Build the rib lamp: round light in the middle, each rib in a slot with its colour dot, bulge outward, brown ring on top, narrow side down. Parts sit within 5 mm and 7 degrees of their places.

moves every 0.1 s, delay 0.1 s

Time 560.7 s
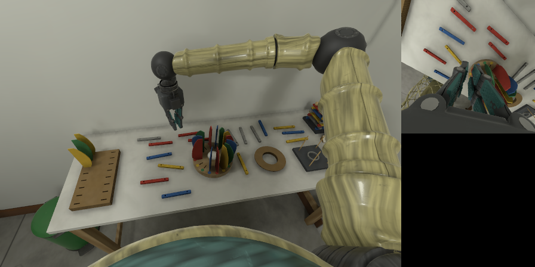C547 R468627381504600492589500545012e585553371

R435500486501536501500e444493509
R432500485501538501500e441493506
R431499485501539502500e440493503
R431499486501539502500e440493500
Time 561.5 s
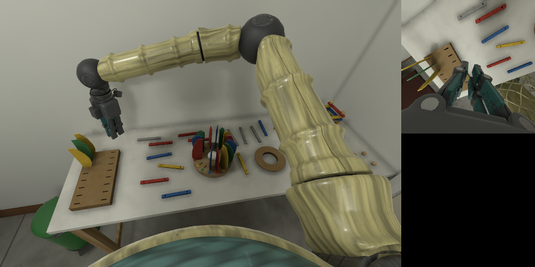C547 R411627368494600494579501439012e533546374

R449500490502529502500e451494487
R454501491501526502500e456495486
R461505492501522501500e462499487
R467509494501519501500e467503489
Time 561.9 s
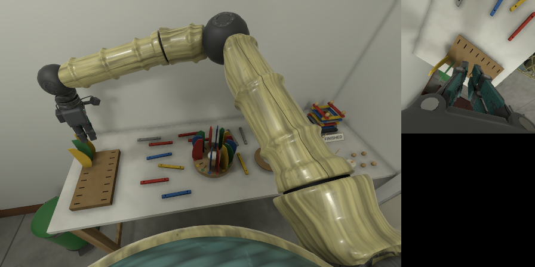C547 R388627363492600498545502410012e510544368

R474513495501515501500e474505491
R480514496501511501500e479507493
R487511497501508501500
R492507499501505500500
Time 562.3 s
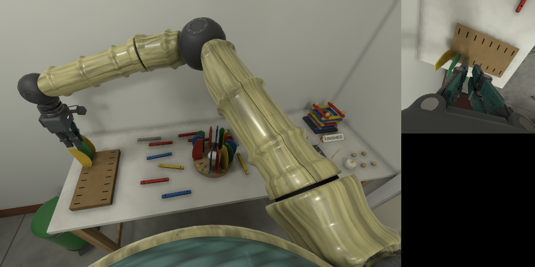C547 R375633360491600501521503402012e497547363

hold
R499501500
R500500501500500501500
hold
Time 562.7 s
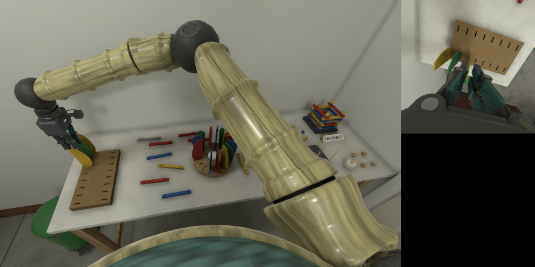C547 R373634360491600502518503402012e495547362

hold
hold
R500501499
R500502498
R500506498501500500500
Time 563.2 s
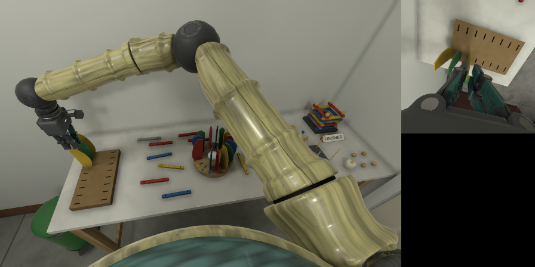C547 R373635360491600502518503402012e495547362

R500510499
R499514500
R500516500
R500513500
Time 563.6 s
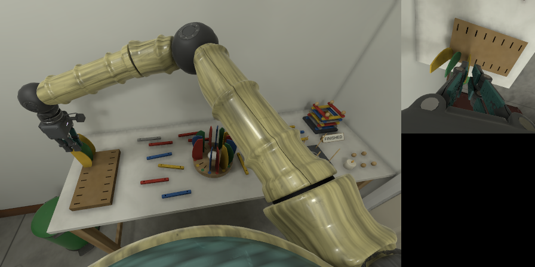C547 R373640359491600503518504402012e494549362

R500508500e501508502
Re500504501
hold
hold
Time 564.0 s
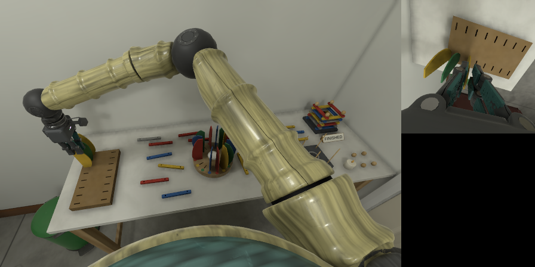C547 R373643359491600503518504402012e494551362

hold
R500500500500500500488
hold
hold
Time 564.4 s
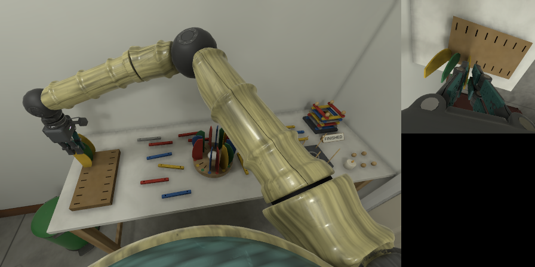C547 R373643359491600503518504402006e494551363

hold
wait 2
R500495500
R500490499
R501482499
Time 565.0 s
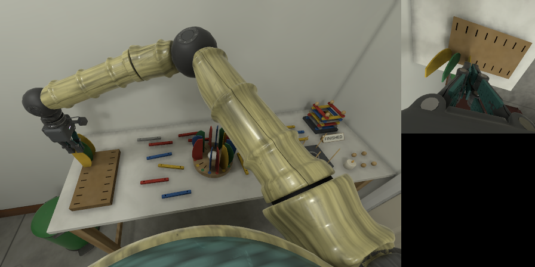C547 R373641359491600503518504402002e494549362

R503474499500499500500e506488500
R507463500499497500500e512483501
R512455502499495500500e517479502
R519448504500492499500e524476503
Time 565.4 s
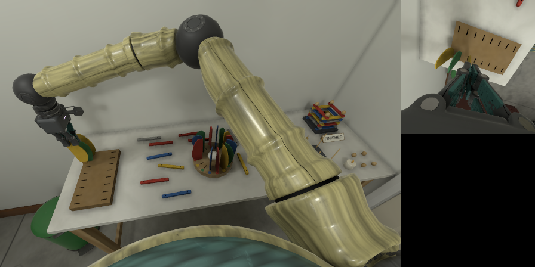C547 R375628359490600502521504402002e497544362

R525447504500489499500e530476504
R531452506499486499500e536480506
R538460508499483499500e541485508
R545471511498480499500e546492510
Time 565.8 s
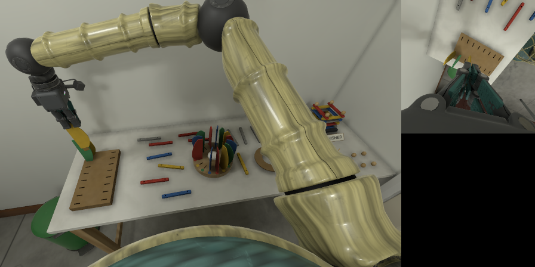C547 R387607362490600501538504408002e510534365

R551480513498477499500e551498511
R558488515499474499500e557504512
R564495516499472499500e561510512
R569499517499470498500e564514510
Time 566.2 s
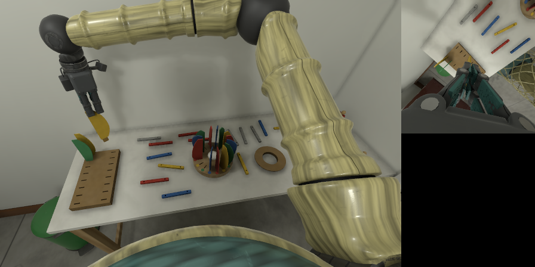C547 R410599368491600497569504427002e533532369

R572501519499468498500e565515506
R573501519498467498500e565515502
R573501518498467498500e564517499
R572501518499468498500e562515495
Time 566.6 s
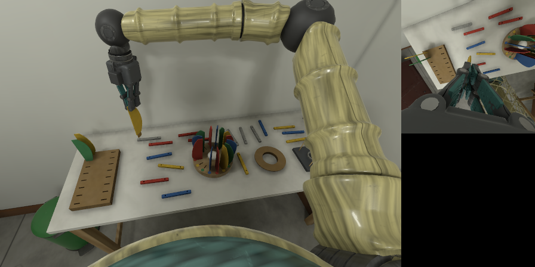C547 R445598377495600492596503473002e568540372

R571501518499468498500e560513491
R567501517499470498500e554513489
R561501516500473498500e548512488
R554501514500476498500e541510488
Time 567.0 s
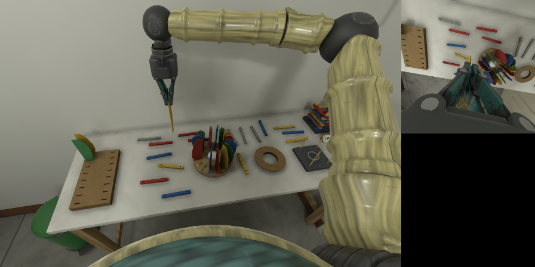C547 R471598384499600491599502512002e587544369

R548500513499478499500e536509488
R541501511499481499500e530508489
R534501509500484499500e524506490
R527503507500488499500e518506492
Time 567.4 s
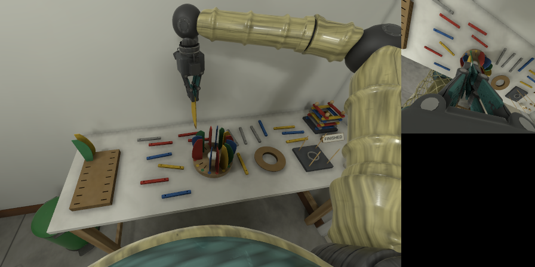C547 R492598390503600492589501545002e606549362

R520506505500491499500
R513514503500494499500
R508523502500496499500
R503533500e505516501
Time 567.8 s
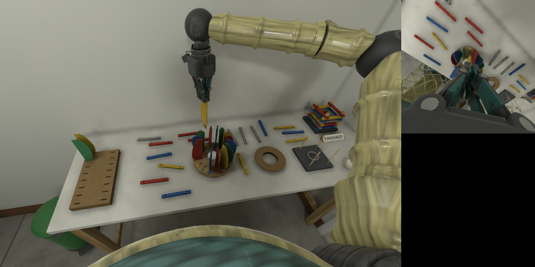C547 R499603392505600492585500553002e611551361

R500540500e502520503
R500545500e501520503
R500545500e502518502
R500539499e501517502
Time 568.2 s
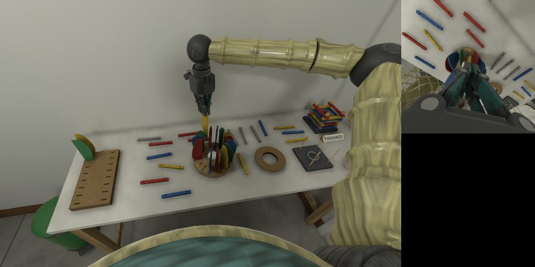C547 R499623392505600492584500554002e612561362

R500530499e502514501
R500520499
R500512499
hold
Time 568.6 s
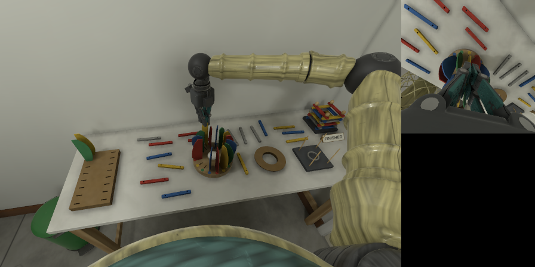C547 R499633392505600492584500554002e612565362

R499501499
hold
hold
R500499500
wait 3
R499501501
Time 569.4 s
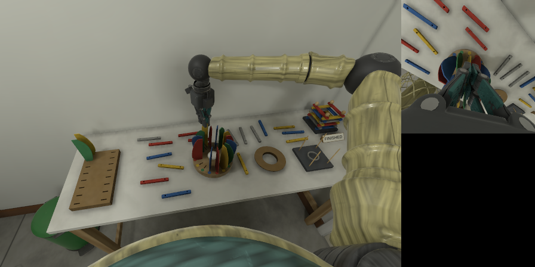C547 R499634392505600492584500554002e612565362

R498503501
R499504501
R499505500
R500505499
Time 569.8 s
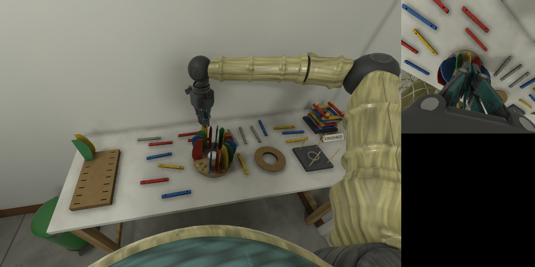C547 R499635393505600492584500554002e612565363

R500505499
R500504500
R499504500
R499505500
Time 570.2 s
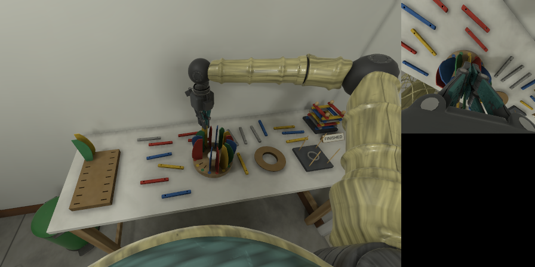C547 R499637393505600492584500554002e611566363

R500506500
R500507500
R500507499
R499507499e502508500
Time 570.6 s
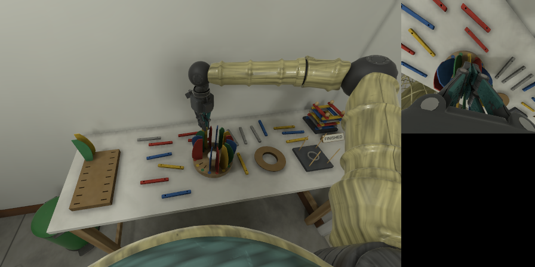C547 R499640393505600492584500554002e611567363

R499506499e502508500
R500504500e500501500
R500502500e500499500
hold
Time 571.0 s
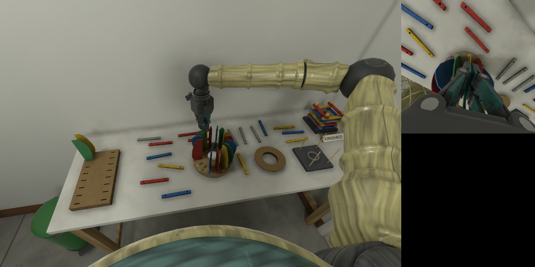C547 R499642393505600492584500554002e611569363

hold
hold
R500501500500499500510
R499501500500500500506
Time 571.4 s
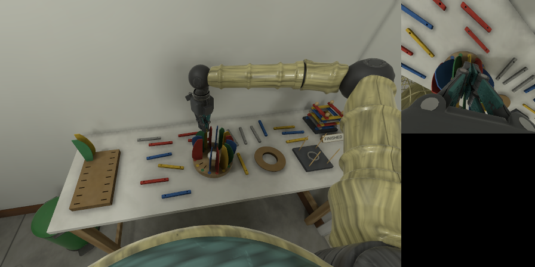C547 R499643393505600492584500554003e611569363

hold
hold
R500499499
hold
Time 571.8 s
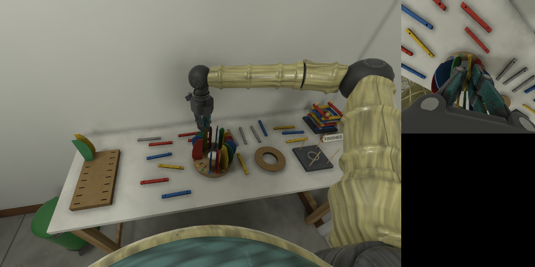C547 R499643393505600492584500554012e611569363

hold
hold
hold
hold
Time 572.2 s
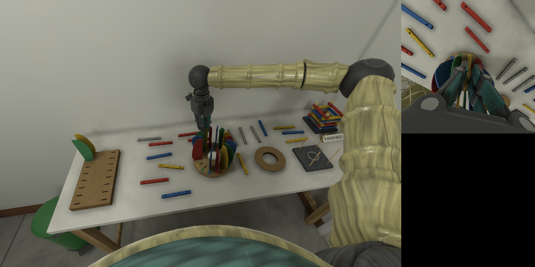C547 R499643393505600492584500554012e611569363

hold
hold
R500496500
R500490500
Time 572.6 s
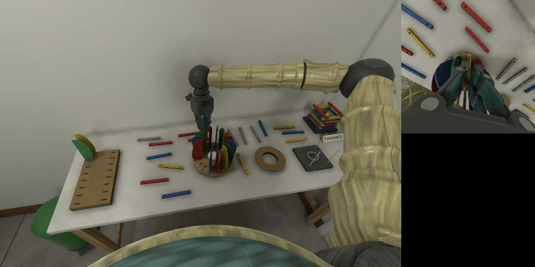C547 R499643393505600492584500554012e611569363

R499481500
R497475499e501492499
R492475498500503500500
R487479498500506500500
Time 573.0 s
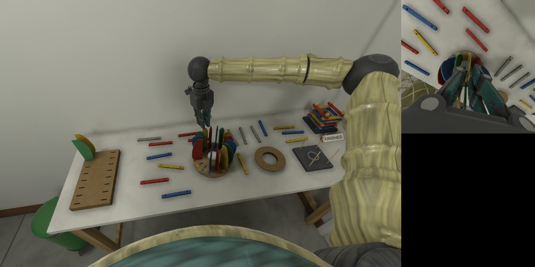C547 R498634392504600493585500553012e611566363

R480486498500508500500
R474493496501511499500
R467498495501514499500e474498512
R461499494500517500500e470500513
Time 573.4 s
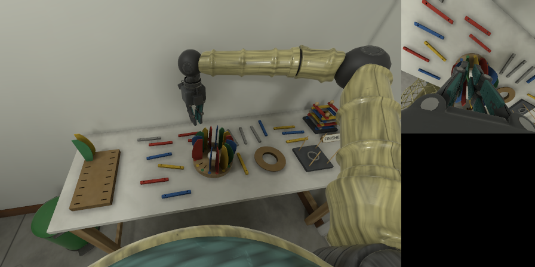C547 R487629391504600493593499538012e602562367

R455500493500520500500e461499515
R448500493501522499500e457495515
R440500491501525499500e450495515
R435500490501528500500e443497514
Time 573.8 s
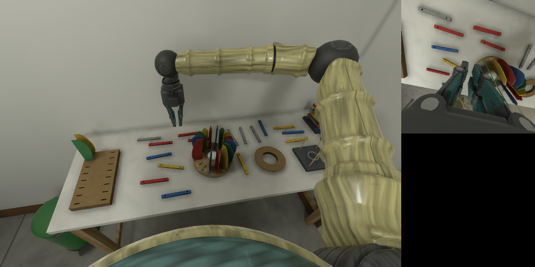C547 R465629387502600491600498505012e582560374

R430500489501530500500e438498512
R428501489501532500500e434497509
R427500489501532500500e433496505
R427500489500532500500e434496501
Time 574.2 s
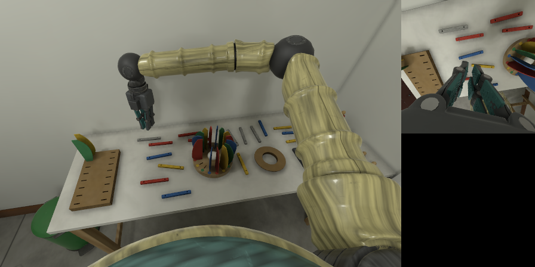C547 R434629382500600491591497459012e554559377

R428500489500532500500e434496497
R429500490501532501500e435497494
R433499490501530501500e440498491
R438499491501527501500e444499489
